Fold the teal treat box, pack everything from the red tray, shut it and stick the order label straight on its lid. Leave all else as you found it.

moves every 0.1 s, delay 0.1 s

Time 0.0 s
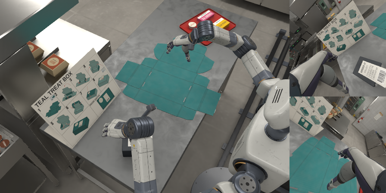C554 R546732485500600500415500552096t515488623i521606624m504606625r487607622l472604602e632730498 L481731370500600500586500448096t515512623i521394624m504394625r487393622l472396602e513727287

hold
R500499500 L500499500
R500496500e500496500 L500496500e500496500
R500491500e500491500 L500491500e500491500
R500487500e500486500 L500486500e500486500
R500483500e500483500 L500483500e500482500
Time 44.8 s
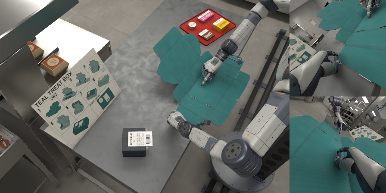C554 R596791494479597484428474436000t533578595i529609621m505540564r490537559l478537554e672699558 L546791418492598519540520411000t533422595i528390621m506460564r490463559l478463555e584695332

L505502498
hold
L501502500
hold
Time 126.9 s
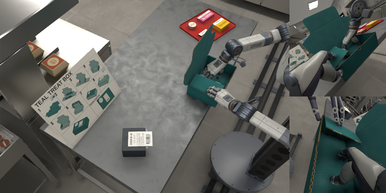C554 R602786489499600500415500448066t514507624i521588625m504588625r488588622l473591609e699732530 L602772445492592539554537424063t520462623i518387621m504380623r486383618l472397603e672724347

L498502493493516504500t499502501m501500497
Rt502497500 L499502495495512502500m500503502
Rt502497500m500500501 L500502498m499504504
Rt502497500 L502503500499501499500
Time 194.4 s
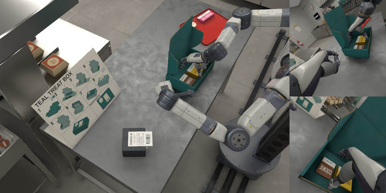C554 R569764487499600500417499556096t515489623i521604625m504605626r488605622l472601604e635719544 L533751435514597520519517403000t533422594i529390621m506460564r490463559l478462554e597736372

R543490510e510493526
R541494517e514500528
R538498528e519501534
R540500539e525489543
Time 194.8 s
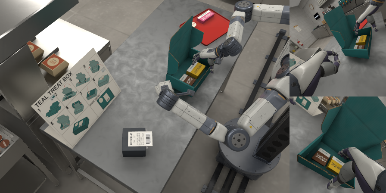C554 R586759492498600500417499556096t515489623i521604625m504605626r488605622l472601604e639715555 L533751435514597520519517403000t533422594i529390621m506460564r490463559l478462554e597736372

R542501547e533485550
R543500552e542489552
R541500555e550493550
R536498559
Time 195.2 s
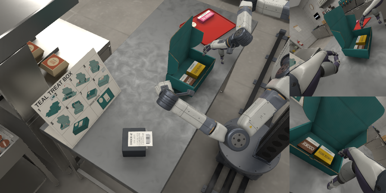C554 R602759510499600500417499556096t515489623i521604625m504605626r488605622l472601604e652712575 L533751435514597520519517403000t533422594i529390621m506460564r490463559l478462554e597736372

R525498560500501499500
R513499558
R498500558500501499500
R485500563500502499500
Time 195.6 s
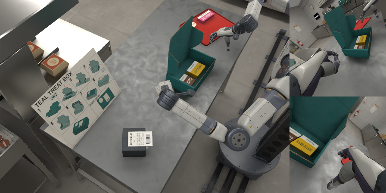C554 R613758535499600500417500556096t515489623i521604625m504605626r488605622l472601604e676709593 L533751435514597520519517403000t533422594i529390621m506460564r490463559l478462554e597736372

R477501565500503500500
R474501567500503500500
R474501567500502500500
R473500568501502500500
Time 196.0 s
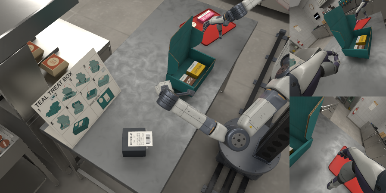C554 R604759562500600499419501559096t515489623i521604625m504605626r488605622l472601604e691707599 L533751435514597520519517403000t533422594i529390621m506460564r490463559l478462554e597736372

R473501566501503501500e502496501
R473501567e495497499
R475501563501502500500e491497498
R478502555500502500500
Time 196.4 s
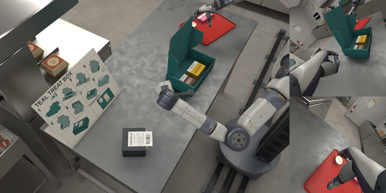C554 R593759590500600500421501562096t515489623i521604625m504605626r488605622l472601604e692706599 L533751435514597520519517403000t533422594i529390621m506460564r490463559l478462554e597736372

R482506543500502501500
R487512529501502501500
R492517515
R497519506
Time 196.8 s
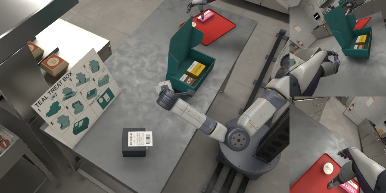C554 R585761609501600499423501564096t515489623i521604625m504605626r488605622l472601604e687707598 L533751435514597520519517403000t533422594i529390621m506460564r490463559l478462554e597736372

R499515500
R500507499
R500502499
hold
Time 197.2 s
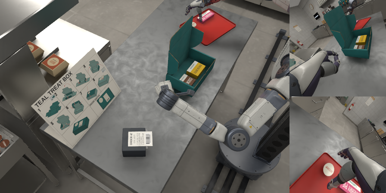C554 R584767611500600500423500564096t515489623i521604625m504605626r488605622l472601604e686710597 L533751435514597520519517403000t533422594i529390621m506460564r490463559l478462554e597736372

hold
hold
R500503500t500509501i500493501m500495500r500495500l500490505
R499507500t500515501i500485501m500489500r500489500
R499512500m500489499r500489500
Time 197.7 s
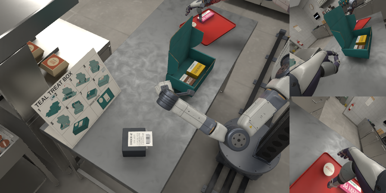C554 R584768611500600500423500564091t515495624i521599626m504602626r488602622l472596606e686710597 L533751435514597520519517403000t533422594i529390621m506460564r490463559l478462554e597736372

R500515500t500503500i500497500m500490500r500490500
R500517500t500502500i500498500m500495500r500496500
R500518500t500504500i500499500m500500501r500497500
R500518500t500510500i499496500m500501500
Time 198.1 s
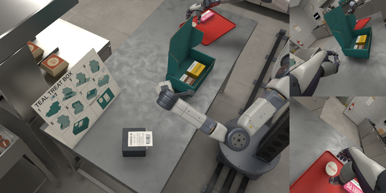C554 R584774611500600500423500564072t515503625i521590626m504591625r488591622l472591609e686713596 L533751435514597520519517403000t533422594i529390621m506460564r490463559l478462554e597736372

R500518500t500501500i499500500m500498500e498505498
R500518500500499500500t500505500i500497500m500495499e498505498
R499516500t500496500i500501500m500498500e498505498
R500514500
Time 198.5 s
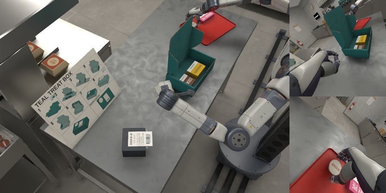C554 R584782611500600500423500563064t515509625i521588626m504588625r488590622l472591609e685715596 L533751435514597520519517403000t533422594i529390621m506460564r490463559l478462554e597736372

R500509500
R500504500
hold
hold
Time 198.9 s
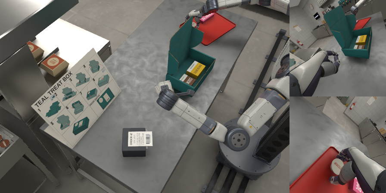C554 R584785611500600500423500563069t515505625i521589626m504589625r488590622l472591609e684717595 L533751435514597520519517403000t533422594i529390621m506460564r490463559l478462554e597736372

Rt500503500i500497500m500495500r500496500l500494501
hold
Rt500503500m500495500r500496500l500495500
Rt500503500i500497500m500495500r500496500l500496500
Rt500503500m500495500r500495500l500496500
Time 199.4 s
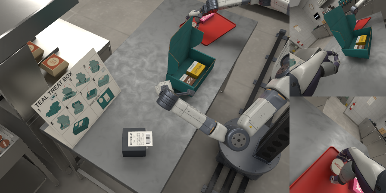C554 R584785611500600500423500563062t515508625i521586626m504584625r488586622l473585610e684717595 L533751435514597520519517403000t533422594i529390621m506460564r490463559l478462554e597736372

Rt500503500i500497500m500495500r500495500l500496500
Rt500504500i500496500m500495500r500495500l500496500
Rm500495500r500495500l500496500
Rt500504500i500496500m500495500r500495500l500496500
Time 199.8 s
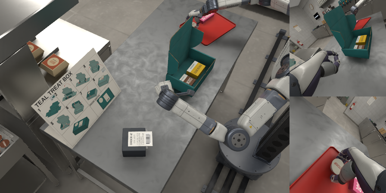C554 R584785611500600500423500563054t515512625i521583626m504578626r488580622l473580609e684717595 L533751435514597520519517403000t533422594i529390621m506460564r490463559l478462554e597736372

Rt500504500i500495500m500495500r500495500l500496500
Rt500504500i500495500m500495500r500494500l500496500
Rt500505500i500494500m500495500r500494500l500496500
Rt500505500i500494500m500494500r500494500l500496500
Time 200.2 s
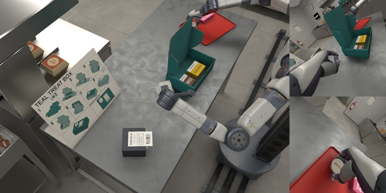C554 R584785611500600500423500563043t515516625i521577626m504572626r488573622l473574609e684717595 L533751435514597520519517403000t533422594i529390621m506460564r490463559l478462554e597736372

Rt500500499i500493500m500500499r500494500l500496500
Ri500493499r500494500l500495500
Rt500504499i500498499m500498499l500495500
Rt500511499i500497499m500496500
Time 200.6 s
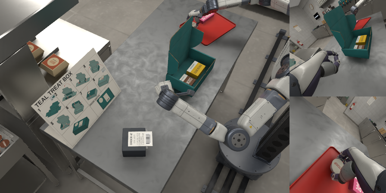C554 R584785611500600500423500563039t515516624i521570626m504570625r488566622l473569609e684717595 L533751435514597520519517403000t533422594i529390621m506460564r490463559l478462554e597736372

Rt501513499m500496500
Rt501509499
Rt501509499i500495499m500495499
Rt500510499i500493499
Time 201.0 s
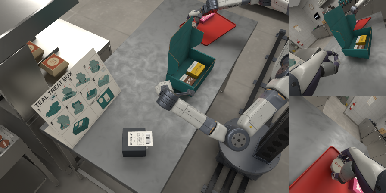C554 R584785611500600500423500563036t515519624i521571626m504570626r488564622l473566609e684717595 L533751435514597520519517403000t533422594i529390621m506460564r490463559l478462554e597736372

hold
Ri500494499
hold
R500496500
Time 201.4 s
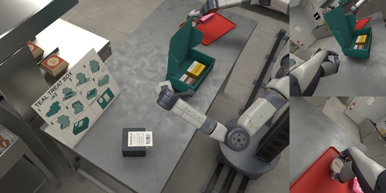C554 R584785611500600500423500563036t515519625i521571626m504569626r488564622l473566609e684717595 L533751435514597520519517403000t533422594i529390621m506460564r490463559l478462554e597736372

R500488500
R500476500
R501464499
R503460495
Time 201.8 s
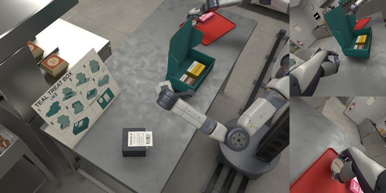C554 R584780611500600500423500563036t515519625i521571626m504569626r488564622l473566609e685715596 L533751435514597520519517403000t533422594i529390621m506460564r490463559l478462554e597736372

R505464488
R509475477499499500500e510487505
R513485466e513489505
R519492454500499500500
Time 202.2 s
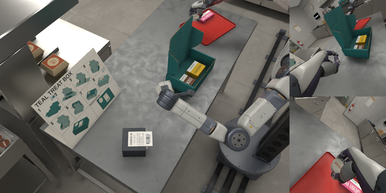C554 R586766605500600500422500563036t515519625i521571626m504569626r488564622l473566609e688709598 L533751435514597520519517403000t533422594i529390621m506460564r490463559l478462554e597736372

R522495442500498500500t501512498i500493499m501494498
R525496434t501514497
R526496433500498499500t501515497i499492498m500493497
R527496432500497499500e495500499
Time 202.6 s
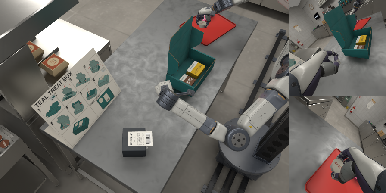C554 R596763583499600500421499561035t515520624i521571626m504569626r488564622l473566609e693708599 L533751435514597520519517403000t533422594i529390621m506460564r490463559l478462554e597736372

R526496432499497499500e488501497
R526496432499498499500e479502494
R525497433499498499500
R518498435
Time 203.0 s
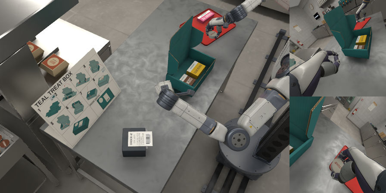C554 R608761555499600500419500559035t516520624i520571625m503569625r488564622l473566609e689709598 L533751435514597520519517403000t533422594i529390621m506460564r490463559l478462554e597736372

R507499438500498500500
R493500440e444509470
R480501441e440505463
R470501444
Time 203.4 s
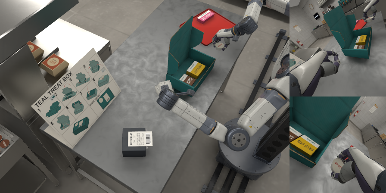C554 R612760528499600500418499557035t516520624i520571625m503569625r488564622l473566609e670713589 L533751435514597520518517403000t533422594i529390621m506460564r490463559l478462554e597736372

R463501448
R459501454
R458500459e464499457
R458500463e470496460
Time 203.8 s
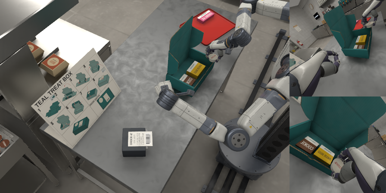C554 R597761506500600500418500557035t516520624i520571625m503569625r488564622l473566609e649716570 L533751435514597520518517403000t533422594i529390621m506460564r490463559l478462554e597736372

R456499464e473496458
R457500465e476496457
R460499467
R467499472
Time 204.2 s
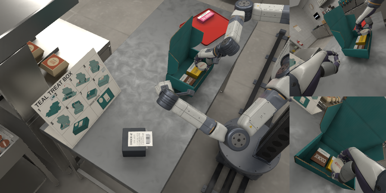C554 R580761490500600500418500557035t516520624i520571625m503569625r488564622l473566609e637714551 L533751435514597520518517403000t533422594i529390621m506460564r490463559l478462554e597736372

R476499480
R486500489
R494500497t499514497m501493497
hold
